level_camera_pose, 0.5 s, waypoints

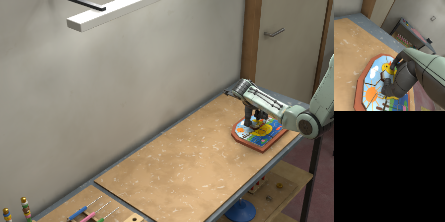R 357 1179 1715, 0 100 0, 73 0 68, 21, tips 23 29 129, 23 83 131, 8 54 76, -14 52 67. Base. Camera 1227, -1 54 84, 100 2 0
R589795679500600500573500568021t500500500i500500500m500500500r500500500 B500500500

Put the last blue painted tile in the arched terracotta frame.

R589798679500600500574500568006t500505498i501493498
